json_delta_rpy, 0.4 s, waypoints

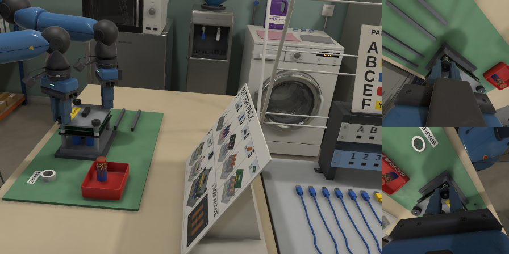R 473 -64 930, 0 1 -100, -91 42 1, 22. L 570 74 929, 0 0 -100, 47 -88 0, 22. Base. Camera 863 -1061 1414, -2 90 -43, 100 5 7

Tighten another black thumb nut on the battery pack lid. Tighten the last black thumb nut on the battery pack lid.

{"right": {"position": {"x": 0.2, "y": -0.2, "z": 0.6}, "rotation": {"roll": -0.5, "pitch": -0.1, "yaw": -42.4}, "grip": 0.00}, "left": {"position": {"x": 0.2, "y": 0.0, "z": -0.3}, "rotation": {"roll": 0.0, "pitch": 0.0, "yaw": -42.5}, "grip": 0.00}, "base": {"forward": 0.2, "left": 0.0, "turn_left": 0.0}}
